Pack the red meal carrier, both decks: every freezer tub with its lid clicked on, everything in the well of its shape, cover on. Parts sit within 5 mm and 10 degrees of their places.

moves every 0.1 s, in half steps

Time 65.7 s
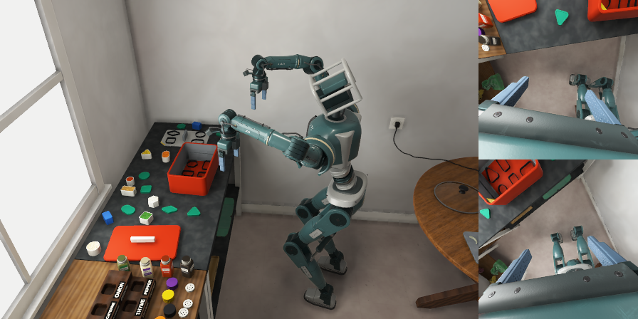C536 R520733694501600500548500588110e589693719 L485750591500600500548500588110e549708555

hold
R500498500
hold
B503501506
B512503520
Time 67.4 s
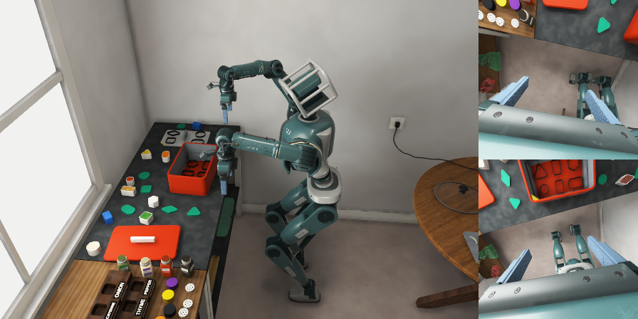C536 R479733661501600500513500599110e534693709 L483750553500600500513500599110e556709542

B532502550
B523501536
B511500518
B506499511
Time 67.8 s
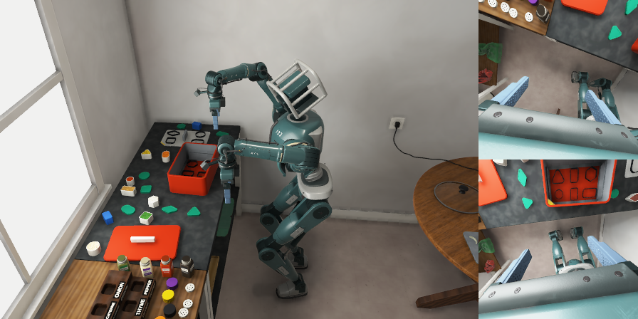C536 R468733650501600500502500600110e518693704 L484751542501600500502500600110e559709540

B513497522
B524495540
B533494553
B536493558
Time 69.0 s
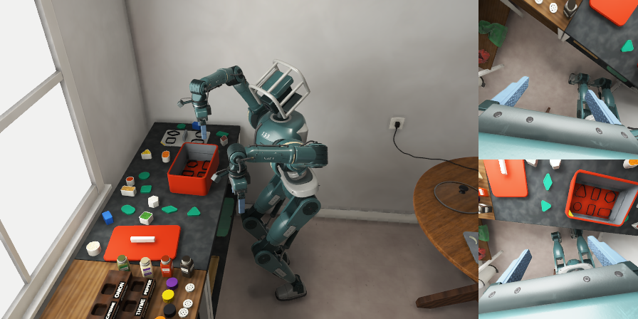C536 R453733629501600500478500598110e489693693 L494750528500600500479500598110e566708543

hold
R495512533500518500500
R489524569500538500500e491486574
R484530595500550500500e482492601
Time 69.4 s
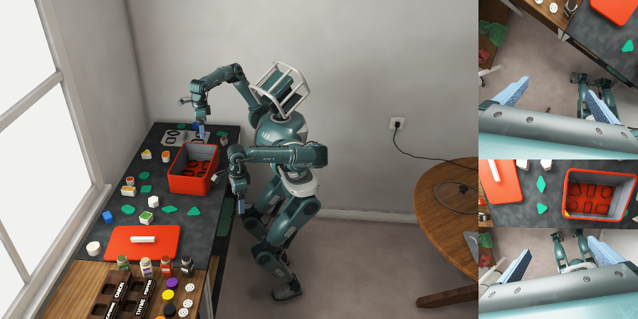C536 R452736636501600501492499600110e488692701 L494750528500600500479500598110e566708543

R482534605500558500460e480502611
R482538610500562500460e481512613
R482538612500562500460e481524613
R482538612501562498460e482534610
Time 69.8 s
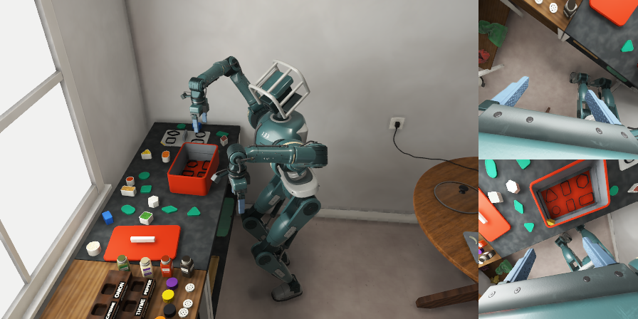C536 R448744659500600500536500593087e483694725 L494750528500600500479500598110e566709543

R482540612501562498466e488540606
R482540612501562498500e500542600
R482540612500562500500e503550597
R482538612502562501500e507554592
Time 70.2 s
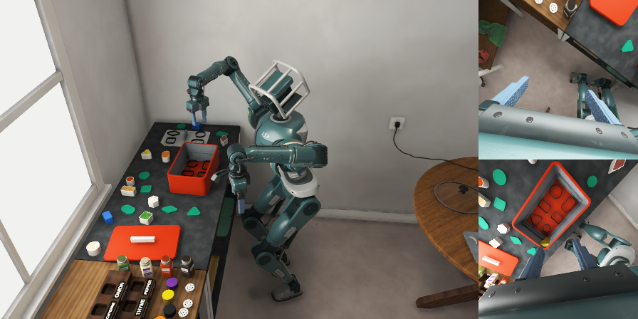C536 R444753684501600499575500566053e482704748 L494750528500600500479500598110e566709543

R482540612503562499500e510558584
R482542610501562498500e516562580
R482542610500562500500e520566576
R482540612502562501500e526564567
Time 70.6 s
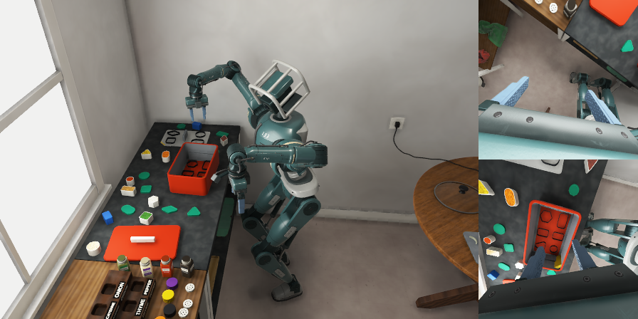C536 R440762708501600499597499525053e486718767 L494750528500600500479500598110e566708543

R482542610503562499500e525570560
R481542609501562498500
R481544609500562500500
R482544610502562501500
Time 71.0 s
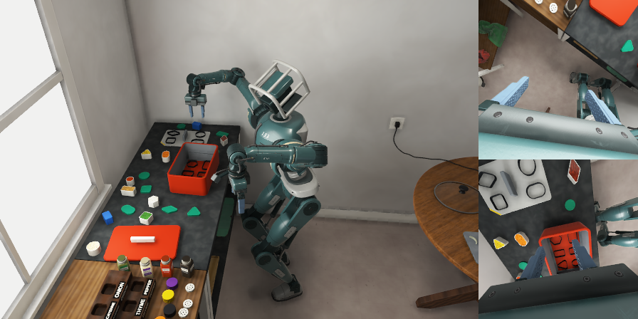C536 R436771732502600499597498478053e492733779 L494750528500600500479500598110e566709543

R482544610502562501500
R481546609503562499500
R481548607503560499500
R481548607502560501500
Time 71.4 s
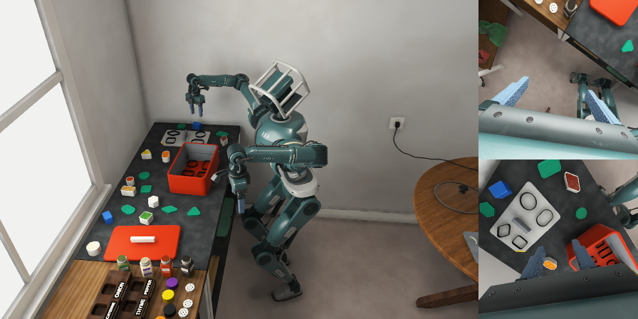C536 R432782756502600499577498436053e498745785 L494750528500600500479500598110e566709543

R481548607502562501500
R481550607500562500500
R480552604500562500500
R480556604502562501500
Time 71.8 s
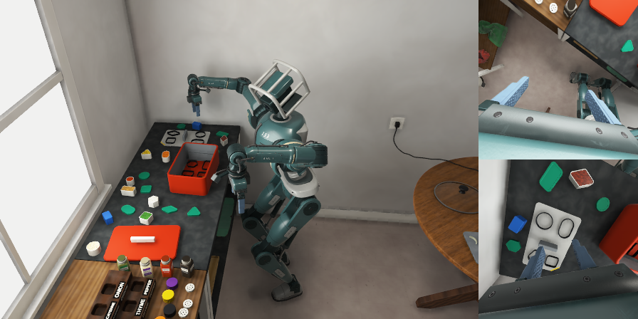C536 R429793779502600499539498408053e501751787 L494750528500600500479500598110e566709543

R479558602502562501500
R480562600502562501500e483506495
R480566596502560501500
R483572588502558501500
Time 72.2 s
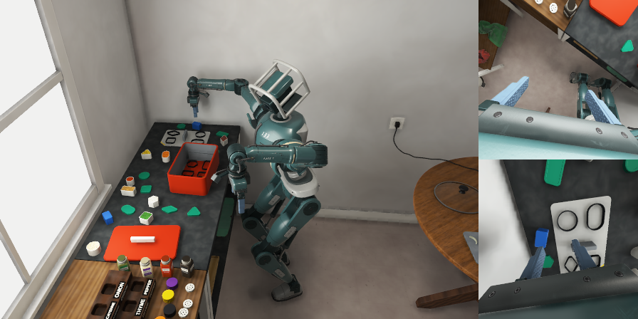C536 R425807802502600499492499400053e497752785 L494750528500600500479500598110e566708543

R482572575503556503500
R486568548503546503500
R489556526502534501500
R492532510502518501500
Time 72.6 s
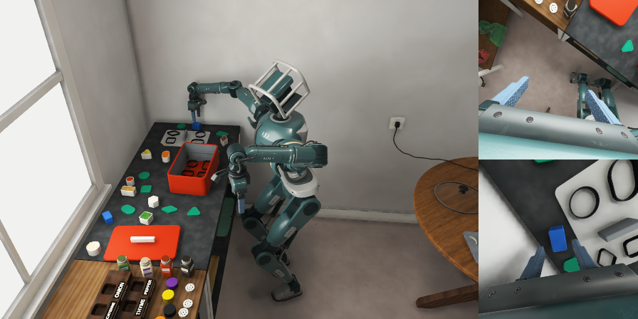C536 R423822814502600499458500409053e489753781 L494750528500600500479500598110e566708543

hold
R496500498499500502500
hold
hold
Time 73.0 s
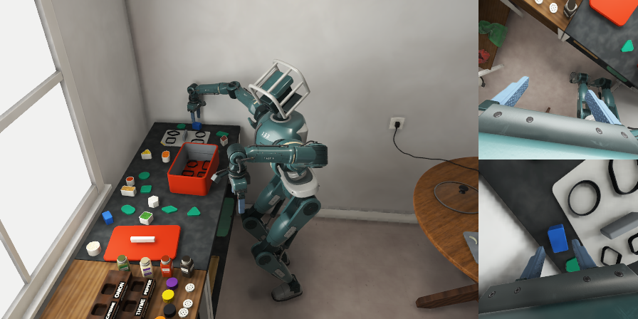C536 R423823814501600499456500410053e488754781 L494750528500600500479500598110e566708543

R501528498
R502552496
R501552498
R500534500502500501460
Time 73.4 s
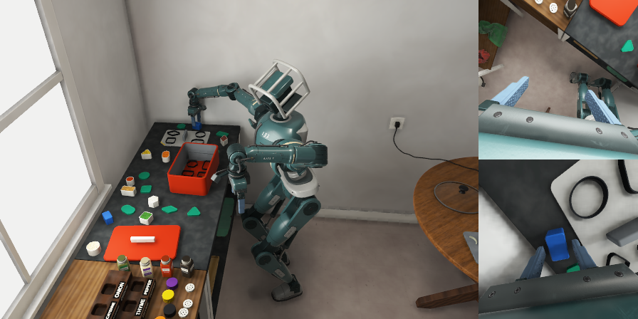C536 R423831813501600500456500410053e487756780 L494750528500600500479500598110e566708543

R500518500502500501460
R501508498500500500460
R498502499500500500460
R498500499500500500490
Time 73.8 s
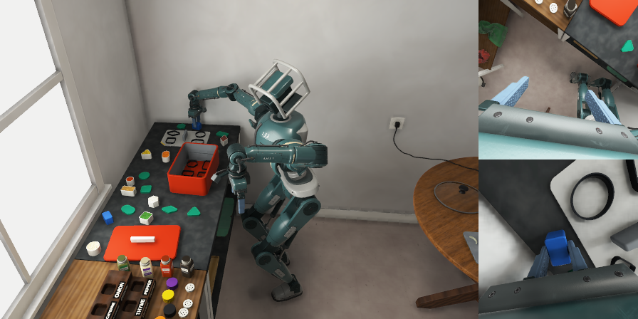C536 R423834813501600500456501410035e486757780 L494750528500600500479500598110e566708543

R498500499500500500490
R500500500500500500490
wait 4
R502500501
hold
hold
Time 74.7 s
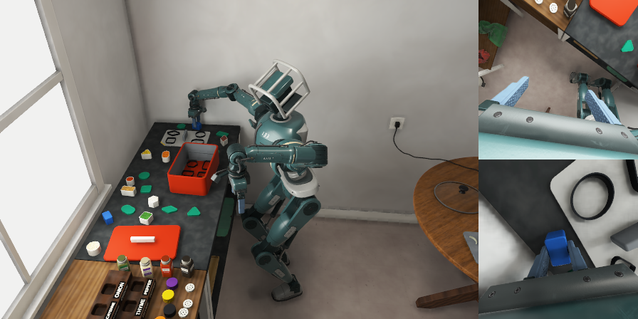C536 R423834813501600500456501410035e486757780 L494750528500600500479500598110e566708543

hold
R500468494500498500500
R499434482500496500500
R500416459498496499500
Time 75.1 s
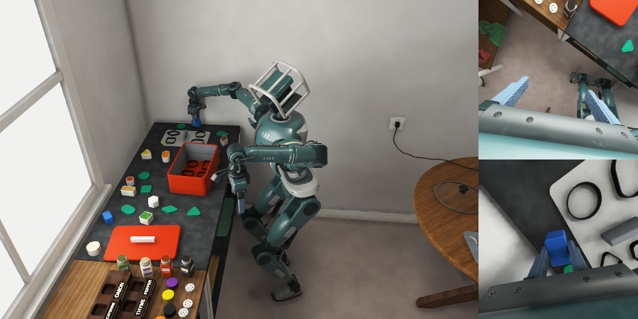C536 R423825811501600500457501410035e489755782 L494750528500600500479500598110e566708543

R499414435498494499500
R499424415500492500500
R500438402501492498500
R499450393499494497500
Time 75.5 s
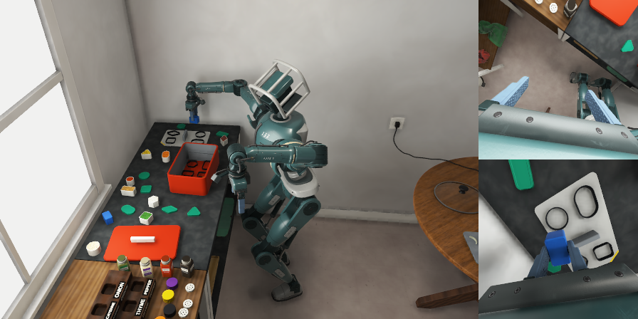C536 R423809791501600501462501407035e497753785 L494750528500600500479500598110e566708543

R497460388498494499500
R498468384498494499500
R499474383498494499500
R498480380498492499500
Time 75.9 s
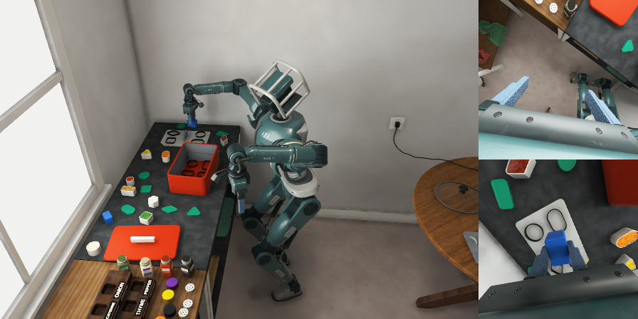C536 R422802766501600500467501406035e495751784 L494750528500600500479500598110e566708543

R498484380498492499500e466478482
R497486382500494500500e461470475
R497488382500494500500
R497490382498492499500
